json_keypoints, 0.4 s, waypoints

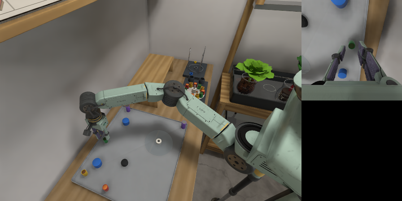R 789 278 68, 0 0 -100, 94 35 0, 36. Base. Camera 295 427 762, 49 -51 -71, -74 -67 -3
{"arm": {"points": [789.5, 277.7, 187.7, 762.6, 268.0, 67.8, 815.4, 287.5, 67.6]}, "base": [0.0, 0.0, 0.000]}

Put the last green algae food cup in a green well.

{"arm": {"points": [789.0, 276.8, 162.3, 762.4, 267.5, 42.3, 815.2, 286.8, 42.3]}}
